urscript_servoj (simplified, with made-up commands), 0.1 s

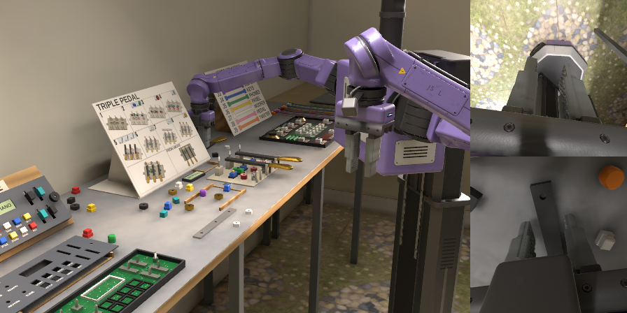R joints 116 78 47 73 74 89 89, 468 -600 29, 0 0 -100, 84 -55 0, 36. L joints 102 103 111 123 2 -165 -43, 308 441 265, 0 0 -100, 61 -79 0, 27. Torso joints 689. Base. Camera 736 1379 597, -19 -94 -30, -98 20 0
right: servoj([2.0245, 1.3636, 0.8150, 1.2805, 1.2947, 1.5504, 1.5535])
right: rq_move(156)
left: servoj([1.7796, 1.7932, 1.9332, 2.1490, 0.0339, -2.8739, -0.7515])
left: rq_move(181)
set_torso([0.689])
set_base([0.000, 0.000, 0.0000])

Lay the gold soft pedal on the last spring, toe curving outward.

right: servoj([1.9838, 1.3553, 0.8124, 1.2723, 1.3318, 1.4916, 1.5700])
left: servoj([1.7804, 1.7938, 1.9322, 2.1488, 0.0335, -2.8737, -0.7525])
set_base([0.000, 0.000, 0.0002])
